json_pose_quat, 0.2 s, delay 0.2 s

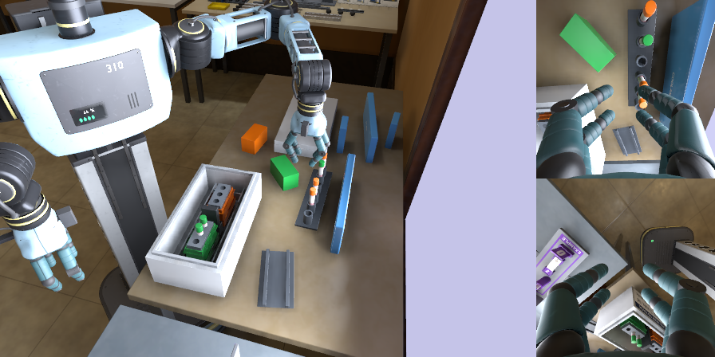R 362 -200 189, 0 0 -100, -100 6 0, 41, tips 19 -29 131, 19 29 131, -19 29 131, -19 -29 131. L 346 383 158, 0 -1 -100, 82 57 -1, 29, tips 18 23 131, 19 -23 131, -19 -22 131, -19 22 131. Base. Camera 879 -134 735, -60 45 -66, 60 80 0
{"right": {"position": [0.362, -0.200, 0.189], "rotation": [0.000, -0.686, 0.728, 0.002], "gripper": 0.041, "thumb": [0.019, -0.029, 0.131], "index": [0.019, 0.029, 0.131], "middle": [-0.019, 0.029, 0.131], "ring": [-0.019, -0.029, 0.131]}, "left": {"position": [0.346, 0.383, 0.158], "rotation": [0.003, 0.465, 0.885, -0.005], "gripper": 0.029, "thumb": [0.018, 0.023, 0.131], "index": [0.019, -0.023, 0.131], "middle": [-0.019, -0.022, 0.131], "ring": [-0.019, 0.022, 0.131]}, "base": [0.000, 0.000, 0.000]}

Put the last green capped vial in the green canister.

{"left": {"position": [0.343, 0.451, 0.145], "rotation": [-0.001, 0.455, 0.891, -0.001], "index": [0.019, -0.022, 0.131], "ring": [-0.019, 0.021, 0.131]}}
